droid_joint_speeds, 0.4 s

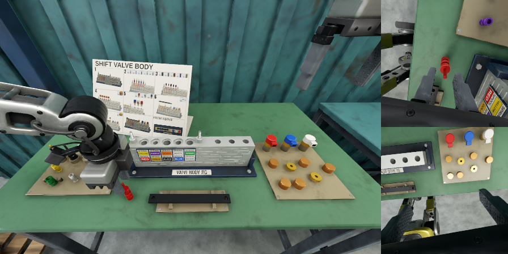R joints -20 122 48 105 -54 103 -142, 350 -307 333, 0 0 -100, 0 -100 0, 110. L joints 116 38 -123 124 -81 66 -19, 347 138 84, 0 1 -100, 99 -13 0, 30. Torso joints 438. Base. Head -8 40. Camera 124 -11 441, 76 -10 -64, -13 -99 0

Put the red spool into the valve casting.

[0.00, 0.00, 0.00, 0.00, 0.00, 0.00, 0.00, 0.00, 0.00, 0.00, 0.00, 0.00, 0.00, 0.00, 0.00, 1.00, 0.000, 0.000, 0.000, 0.000, 0.00, 0.00]
